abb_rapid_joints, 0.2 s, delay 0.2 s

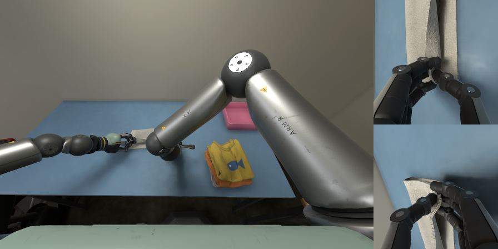R joints 106 -14 -124 107 -71 -30 34, 502 61 34, 64 -1 -77, -77 1 -64, 2, tips 0 -6 144, 23 0 143, 0 13 148, -23 2 145. L joints 95 86 -123 124 -23 -10 105, 502 302 35, 54 -40 -74, -79 4 -61, 0, tips 0 3 142, 23 -1 144, 0 -14 149, -23 -4 144. Torso joints 657. Base. Head 0 49. Camera 132 3 601, 66 0 -75, 0 -100 0
T_ROB_R: MoveAbsJ [105.7,-13.9,-124.0,107.4,-70.8,-30.4,33.9], vmax, fine, tool0;
T_ROB_R: g_MoveTo 1.6;
T_ROB_R: Set_thumb [0.0,-6.0,143.6];
T_ROB_R: Set_index [23.0,0.4,143.4];
T_ROB_R: Set_middle [0.0,13.3,147.8];
T_ROB_R: Set_ring [-23.0,1.9,144.6];
T_ROB_L: MoveAbsJ [95.5,85.5,-122.9,123.6,-23.3,-10.0,105.0], vmax, fine, tool0;
T_ROB_L: g_MoveTo 0.0;
T_ROB_L: Set_thumb [0.0,3.3,142.1];
T_ROB_L: Set_index [23.0,-0.7,143.5];
T_ROB_L: Set_middle [0.0,-13.6,148.7];
T_ROB_L: Set_ring [-23.0,-3.9,144.1];
Set_torso [657.4];
Set_base [0.0,0.0,0.0];
Set_head [0.1,48.7];

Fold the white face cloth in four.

T_ROB_R: MoveAbsJ [106.0,-13.8,-123.7,107.6,-71.1,-30.2,34.0], vmax, fine, tool0;
T_ROB_R: g_MoveTo 0.0;
T_ROB_R: Set_thumb [0.0,-11.1,144.7];
T_ROB_R: Set_index [23.0,10.5,146.4];
T_ROB_R: Set_middle [0.0,10.3,146.9];
T_ROB_R: Set_ring [-23.0,10.9,146.5];
T_ROB_L: MoveAbsJ [95.7,85.8,-122.6,124.1,-23.8,-10.2,105.2], vmax, fine, tool0;
T_ROB_L: Set_thumb [0.0,11.3,144.2];
T_ROB_L: Set_index [23.0,-10.9,145.7];
T_ROB_L: Set_middle [0.0,-10.6,145.8];
T_ROB_L: Set_ring [-23.0,-11.0,146.2];
Set_base [-0.2,0.0,0.0];
Set_head [0.3,48.7];
